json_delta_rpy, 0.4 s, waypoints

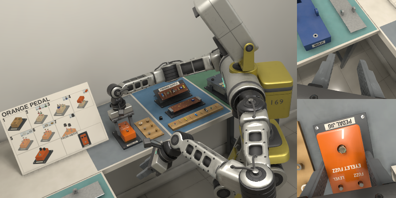R 565 -113 47, -8 15 -99, 86 50 0, 59. L 438 277 162, 73 -10 -68, -14 -99 0, 39. Base. Camera 255 1098 982, 12 -84 -53, -99 -6 -14

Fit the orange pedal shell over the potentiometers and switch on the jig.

{"right": {"position": {"x": 0.5, "y": -0.2, "z": -8.2}, "rotation": {"roll": -0.3, "pitch": 0.3, "yaw": 0.0}, "grip": 0.45}, "left": {"position": {"x": -0.1, "y": 0.0, "z": 0.0}}}
